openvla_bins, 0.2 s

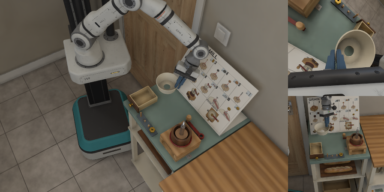R 167 -51 1368, -38 69 62, -90 -42 -8, 4. Base. Camera 1224, 0 -58 -81

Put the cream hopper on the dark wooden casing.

135 139 93 129 115 109 0 128 128 128
